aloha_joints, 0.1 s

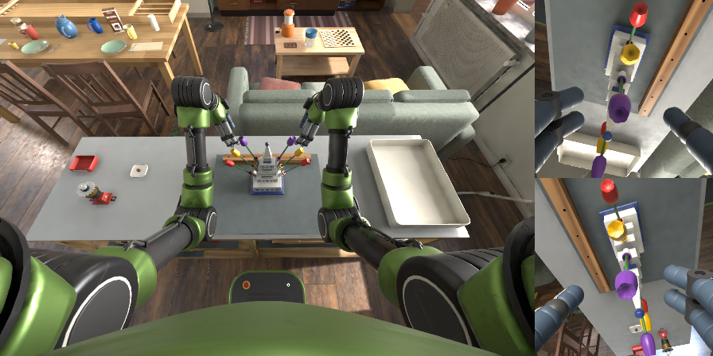R joints -5 25 116 5 -100 -156, 590 -121 1189, 0 32 -95, -99 15 5, 68, tips 0 -44 145, 12 42 147, -12 42 147. L joints -5 25 115 5 -101 -155, 590 120 1187, -2 -32 -95, 98 17 -8, 68, tips 0 43 145, 12 -42 147, -12 -42 147. Torso joints 745. Base. Head 0 60. Camera 101 0 1734, 49 0 -87, 0 -100 0
[-0.094, 0.445, 2.008, 0.079, -1.769, -2.707, 0.54, 0.000, 0.043, 0.145, 0.012, -0.042, 0.147, -0.012, -0.042, 0.147, -0.092, 0.436, 2.023, 0.088, -1.753, -2.725, 0.54, 0.000, -0.044, 0.145, 0.012, 0.042, 0.147, -0.012, 0.042, 0.147, 0.745, 0.000, 0.000, 0.000, -0.002, 1.052]

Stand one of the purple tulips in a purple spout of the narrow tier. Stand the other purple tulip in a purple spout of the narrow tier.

[0.024, 0.448, 2.017, 0.154, -1.792, -2.781, 0.55, 0.000, 0.043, 0.145, 0.012, -0.043, 0.147, -0.012, -0.042, 0.147, 0.027, 0.439, 2.033, 0.165, -1.777, -2.799, 0.55, 0.000, -0.043, 0.145, 0.012, 0.043, 0.147, -0.012, 0.043, 0.147, 0.745, 0.000, 0.000, 0.000, -0.002, 1.052]
